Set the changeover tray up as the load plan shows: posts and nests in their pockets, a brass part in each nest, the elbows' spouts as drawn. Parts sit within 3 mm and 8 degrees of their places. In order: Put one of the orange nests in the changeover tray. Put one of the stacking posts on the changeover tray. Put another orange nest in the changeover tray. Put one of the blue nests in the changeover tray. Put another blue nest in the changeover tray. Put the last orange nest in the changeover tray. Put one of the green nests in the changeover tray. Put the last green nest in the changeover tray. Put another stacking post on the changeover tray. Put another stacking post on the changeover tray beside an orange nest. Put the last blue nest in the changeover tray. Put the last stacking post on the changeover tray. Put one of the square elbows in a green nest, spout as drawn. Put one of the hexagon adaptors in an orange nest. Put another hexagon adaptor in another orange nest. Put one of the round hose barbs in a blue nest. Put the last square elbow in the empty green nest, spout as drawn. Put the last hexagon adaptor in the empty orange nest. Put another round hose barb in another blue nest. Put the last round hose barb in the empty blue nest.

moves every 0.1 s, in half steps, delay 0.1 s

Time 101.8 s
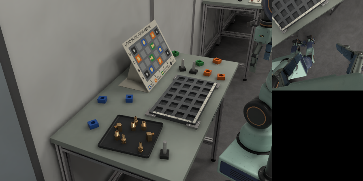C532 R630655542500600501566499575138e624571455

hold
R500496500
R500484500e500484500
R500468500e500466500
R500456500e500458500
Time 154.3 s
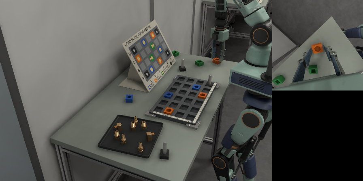C532 R618709677500600500559500420054e601570627

hold
hold
R500498500
R497484497500498500500
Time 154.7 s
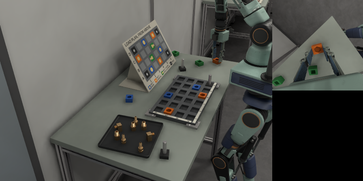C532 R618709677500600500559500420041e601570628

R487468490500492500500
R462454467500474500500
R437448443498456499500
R420454426498438499500
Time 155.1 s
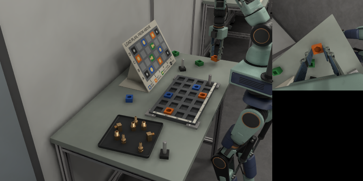C532 R613702672500600501570501429041e602566621

R416466420498428499500
R417476418497422501500
R421482419497422501500
R425490421498422499500e505484452
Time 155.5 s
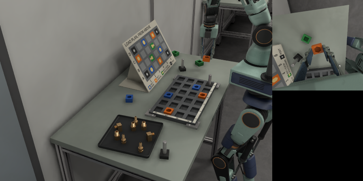C532 R595695654500600501597500476041e605556604

R424496418498422499500e501490457
R422502416497424501500e499494465
R421504415497422501500
R416508411497424501500
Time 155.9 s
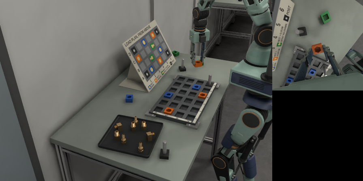C532 R579694636500600501594499535041e605554594

R413512407497428501500
R409516406497432501500
R413518412497440501500
R422522422497454501500
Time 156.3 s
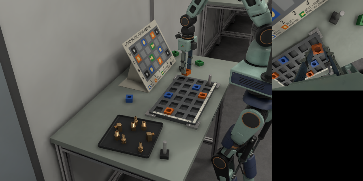C532 R559697616500600500562499578041e600555587

R437524437499468502500
R460526462499482502500
R481522483499492502500
R495512496
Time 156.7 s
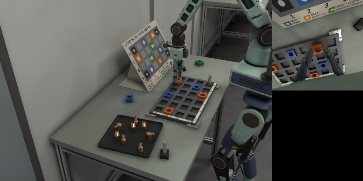C532 R548702604501600500544499590041e592560583

R500504500
hold
hold
hold
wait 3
